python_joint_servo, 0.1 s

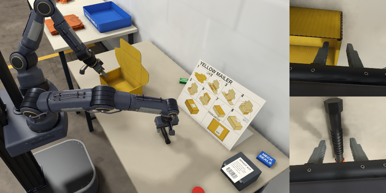R joints 34 62 17 48 -20 67 -96, 599 -428 28, 6 25 -97, -97 25 0, 52. L joints -37 43 -25 121 -98 15 119, 480 120 80, 49 7 -87, -14 99 1, 38. Torso joints 505. Base. Camera 132 -1071 972, 36 65 -67, 88 -48 0
right.servo_j([0.600, 1.074, 0.298, 0.831, -0.344, 1.174, -1.674])
right.gripper.move(0.052)
left.servo_j([-0.640, 0.747, -0.429, 2.104, -1.714, 0.264, 2.085])
left.gripper.move(0.038)
torso.move(0.505)
base.move(0.000, 0.000, 0.000)

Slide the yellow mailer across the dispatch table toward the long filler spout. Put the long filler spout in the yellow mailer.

right.servo_j([0.599, 1.091, 0.295, 0.833, -0.346, 1.153, -1.672])
left.servo_j([-0.586, 0.789, -0.394, 2.081, -1.840, 0.274, 2.197])
